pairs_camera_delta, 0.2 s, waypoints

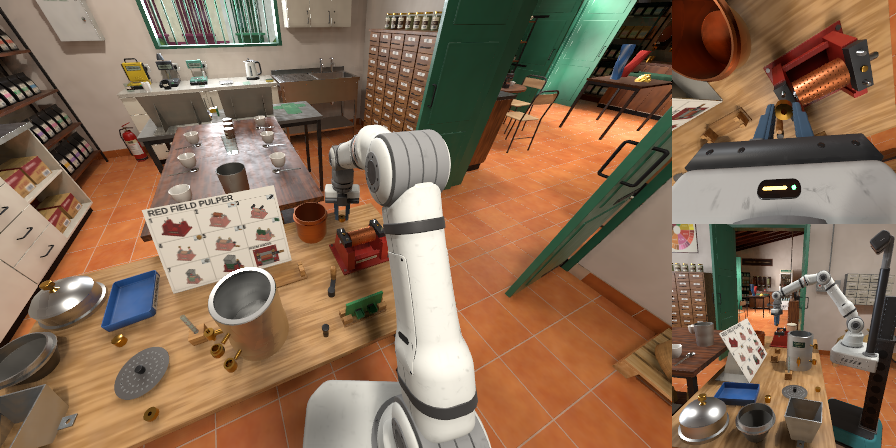R 21 -27 818, 1 75 66, 100 2 -4, 24. Base. Camera 719, 0 -75 -66

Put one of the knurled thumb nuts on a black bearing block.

position x=-3 y=+14 z=+15 rotation rx=+0.0 ry=-3.0 rz=-2.7 grip=-24 | base forward=+0 left=+0 turn_left=+0.0
